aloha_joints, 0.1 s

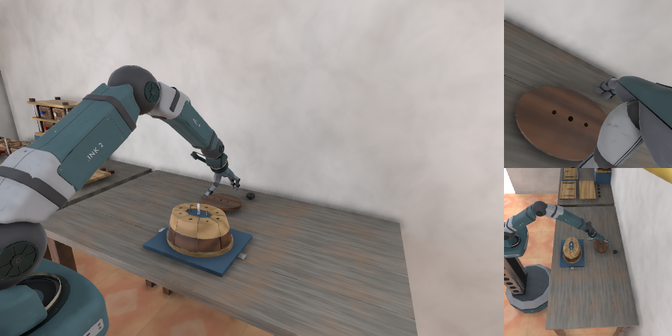R joints 1 48 80 20 19, 738 10 70, -7 20 -98, 95 -28 -12, 96, tips 15 -33 110, 21 127 111, 4 127 111. Torso joints 596. Base. Camera -93 -431 514, 88 33 -34, 36 -93 3
[0.022, 0.846, 1.397, 0.352, 0.334, 1.00, 0.015, -0.033, 0.110, 0.021, 0.127, 0.111, 0.004, 0.127, 0.111, 0.596, 0.000, 0.000, 0.000]

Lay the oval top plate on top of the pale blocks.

[0.005, 0.894, 1.386, 0.228, 0.156, 1.00, 0.015, -0.033, 0.110, 0.021, 0.127, 0.111, 0.004, 0.127, 0.111, 0.596, 0.000, 0.000, 0.000]
